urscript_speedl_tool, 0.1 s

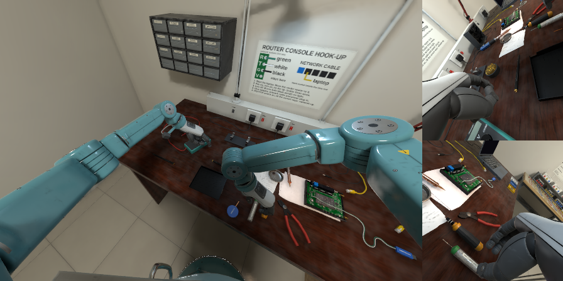R 161 517 177, 0 100 0, 86 0 -52, 28, tips 15 25 125, 21 68 126, 4 68 126. L -70 506 449, 0 100 0, -99 0 -15, 0, tips 33 -78 95, 29 -110 121, 5 -40 64. Base. Head 3 47. Camera 1343, 0 73 69, 100 0 0

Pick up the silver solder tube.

speedl(in_tool([0.000, 0.000, 0.000, 0.00, 0.00, 0.00]), a=5) # right
rq_move(182) # right
set_thumb([0.000, 0.000, 0.000]) # right
set_index([0.000, 0.000, 0.000]) # right
set_middle([0.000, 0.000, 0.000]) # right
speedl(in_tool([0.000, 0.000, 0.000, 0.00, 0.00, 0.00]), a=5) # left
rq_move(255) # left
set_thumb([0.000, 0.000, 0.000]) # left
set_index([0.000, 0.000, 0.000]) # left
set_middle([0.000, 0.000, 0.000]) # left
set_base([0.001, -0.010, -0.01])
set_head([0.00, 0.00])
